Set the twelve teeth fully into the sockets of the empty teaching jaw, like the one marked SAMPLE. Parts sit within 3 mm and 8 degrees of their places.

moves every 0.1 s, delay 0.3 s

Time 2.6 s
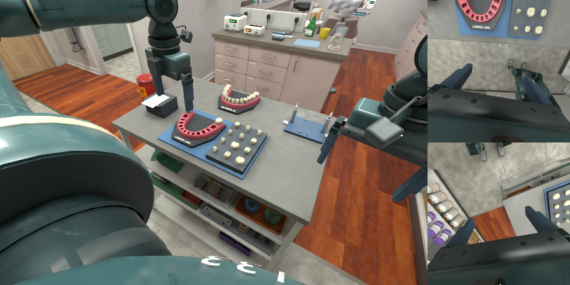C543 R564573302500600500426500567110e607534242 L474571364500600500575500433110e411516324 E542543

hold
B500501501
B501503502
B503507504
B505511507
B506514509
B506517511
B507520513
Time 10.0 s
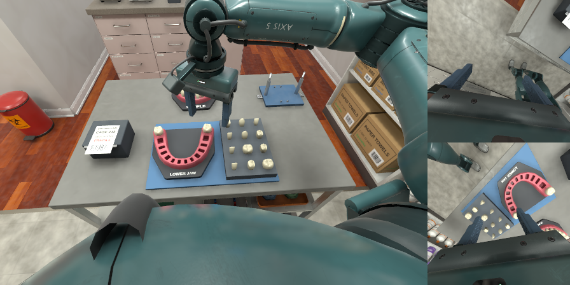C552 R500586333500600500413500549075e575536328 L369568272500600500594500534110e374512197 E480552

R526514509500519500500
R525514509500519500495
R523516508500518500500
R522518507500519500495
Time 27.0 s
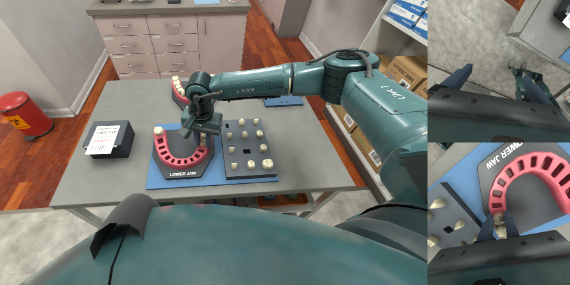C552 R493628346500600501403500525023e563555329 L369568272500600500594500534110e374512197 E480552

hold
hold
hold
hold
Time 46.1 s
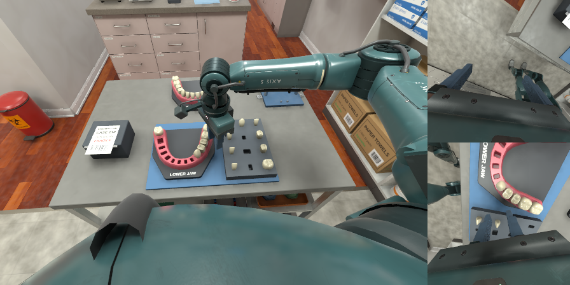C552 R505616339500600500458500591033e579551326 L369568272500600500594500534110e374512197 E480552

R515512503500515499500
R508513502500512500500
R503509501500507500500
R501503501500502500500
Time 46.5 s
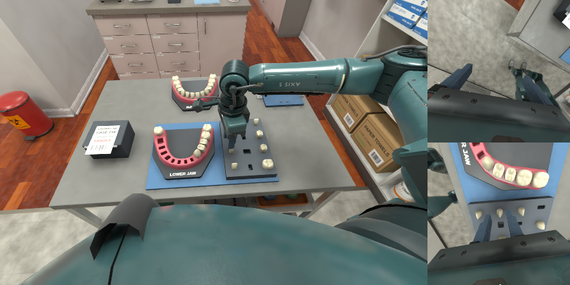C552 R514619341500600500485500599033e586552323 L369568272500600500594500534110e374512197 E480552

hold
hold
R499505500e499499501
R499511500e498501501
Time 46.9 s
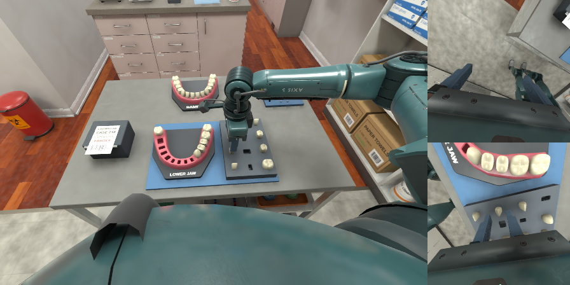C552 R516622341500600500493500600033e587553322 L369568272500600500594500534110e374512197 E480552

R499515500
R499517499
R500515499
R500511500
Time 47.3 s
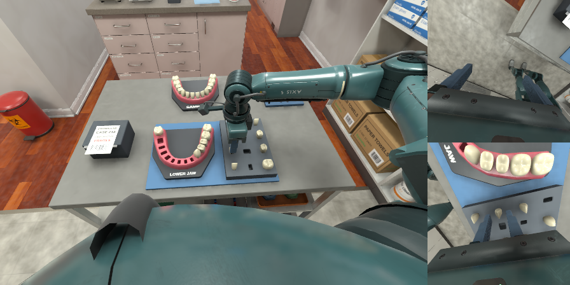C552 R515627341500600500493500600033e586554323 L369568272500600500594500534110e374512197 E480552

hold
hold
R500500500500500500467
hold
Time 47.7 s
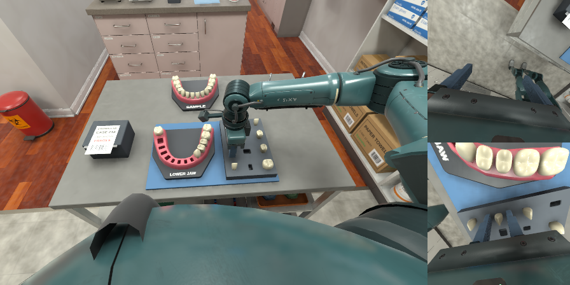C552 R515631341500600500493500600033e585556322 L369568272500600500594500534110e374512197 E480552

hold
hold
hold
hold
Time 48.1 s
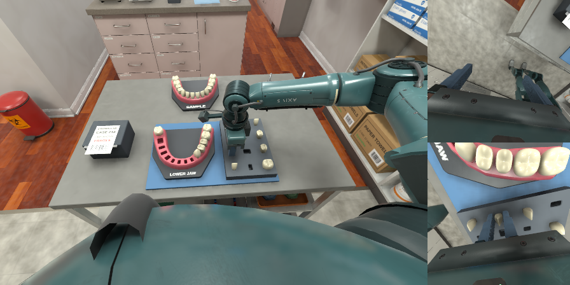C552 R515631341500600500493500600016e585556322 L369568272500600500594500534110e374512197 E480552

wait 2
R500493500
R500484500500499500500
R499471500500497500500
R496463499500494500500
R484463495500489500500
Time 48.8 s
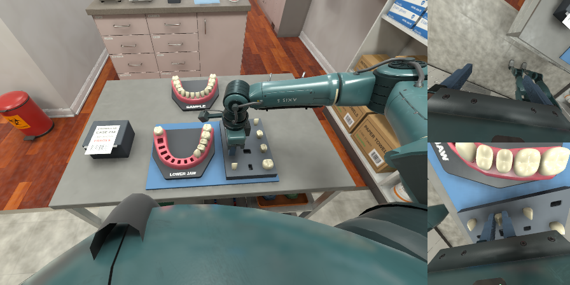C552 R515629341500600500493500600015e585555322 L369568272500600500594500534110e374512197 E480552

R470471491499485500500
R457485488500483500500
R452497486500483500500
R454503486500484500500
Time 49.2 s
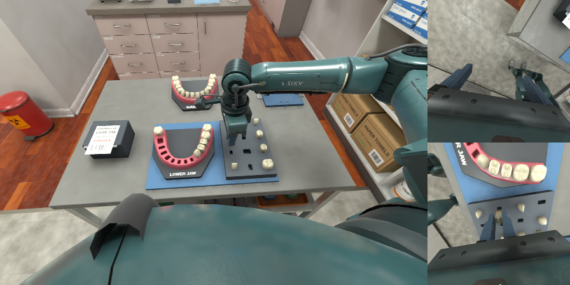C552 R508613339500600500478500597015e581550325 L369568272500600500594500534110e374512197 E480552

R460503488500486500500e462501507
R470502491500490500500e472500504
R480501495500494500500e482500502
R491501498e492499501
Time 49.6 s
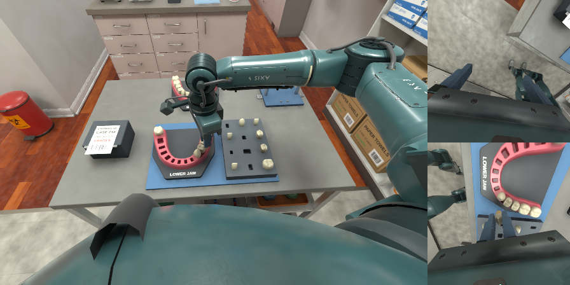C552 R491613334500600500457500590015e563551330 L369568272500600500594500534110e374512197 E480552

R498500499500499501500
hold
hold
R500506501
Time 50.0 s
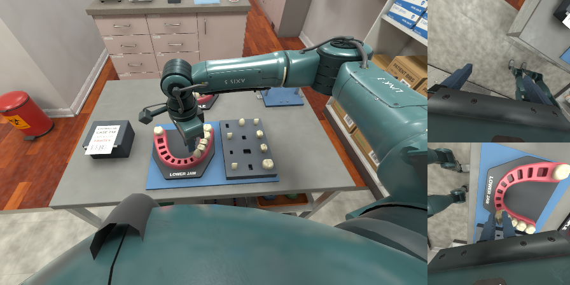C552 R483613332500600500450500587015e558550331 L369568272500600500594500534110e374512197 E480552

R500513501
R500519500
R500522500
R499519500
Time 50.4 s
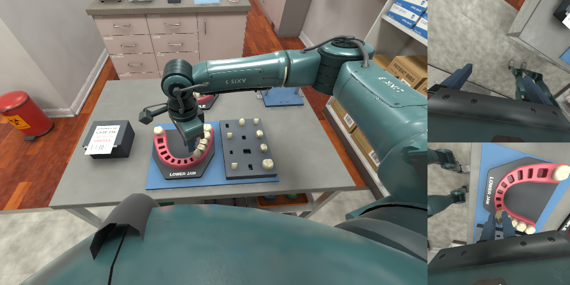C552 R484616332500600500450500587015e558552330 L369568272500600500594500534110e374512197 E480552

R500514500
R500511500
R500510500
R500510500
